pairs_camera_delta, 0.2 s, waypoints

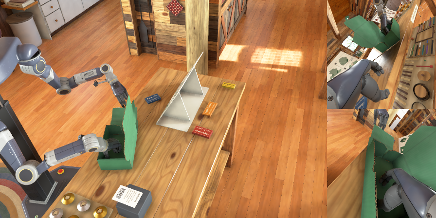R -263 237 1510, 9 75 65, 51 -60 62, 45, tips 16 15 124, 24 76 124, 6 74 125, -10 41 64, -21 40 58. L -248 -32 1782, 39 80 46, -33 -35 88, 47, tips 15 -16 124, 23 -77 125, 6 -78 125, -10 -40 66, -21 -39 59. Base. Camera 1169, -9 -75 -66

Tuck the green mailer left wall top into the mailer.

R: position x=-1 y=+18 z=+12 rotation rx=-1.3 ry=-0.8 rz=+0.7 grip=-2 thumb thumb_x=-1 thumb_y=+4 thumb_z=+0 index index_x=+0 index_y=+0 index_z=+1 middle middle_x=+0 middle_y=+2 middle_z=+1 ring ring_x=+0 ring_y=+0 ring_z=-1 little little_x=+0 little_y=+0 little_z=+0 | L: position x=+2 y=+12 z=-5 rotation rx=-1.0 ry=+0.6 rz=-0.1 grip=-5 thumb thumb_x=+0 thumb_y=-2 thumb_z=+0 index index_x=+0 index_y=+1 index_z=+0 middle middle_x=+0 middle_y=+2 middle_z=+1 ring ring_x=+0 ring_y=+0 ring_z=+0 little little_x=+0 little_y=+0 little_z=+0 | base forward=+0 left=+0 turn_left=+0.0
